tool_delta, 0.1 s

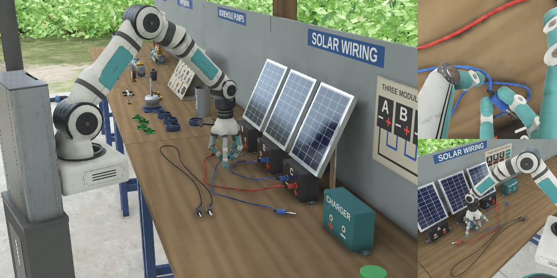R 43 673 1872, 0 100 0, 97 0 25, 27, tips 0 -20 144, 97 -32 141, 14 17 146, -15 18 146, -98 -31 141. Base. Camera 719, -1 31 95, 100 3 0

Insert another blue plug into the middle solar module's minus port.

R491525499500500502499t500500500i500500500m498500500r501500499l500500500
